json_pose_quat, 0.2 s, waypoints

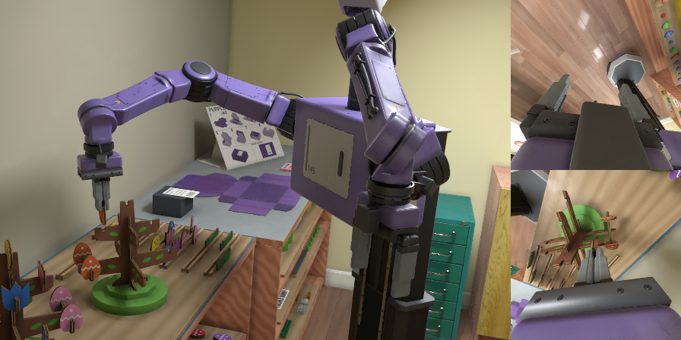R 601 -230 1049, -4 0 -100, 100 2 -4, 6. L 333 483 1149, 0 0 -100, 0 -100 0, 94. Base. Camera 922 1194 1560, -44 -86 -27, -90 44 6
{"right": {"position": [0.601, -0.230, 1.049], "rotation": [0.016, -0.699, -0.715, 0.015], "gripper": 0.006}, "left": {"position": [0.333, 0.483, 1.149], "rotation": [0.000, -1.000, 0.000, 0.000], "gripper": 0.094}, "base": [0.000, 0.000, 0.000]}

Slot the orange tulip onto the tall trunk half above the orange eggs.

{"right": {"position": [0.602, -0.231, 1.041], "rotation": [0.014, -0.700, -0.713, 0.017], "gripper": 0.000}, "left": {"position": [0.334, 0.483, 1.150]}}
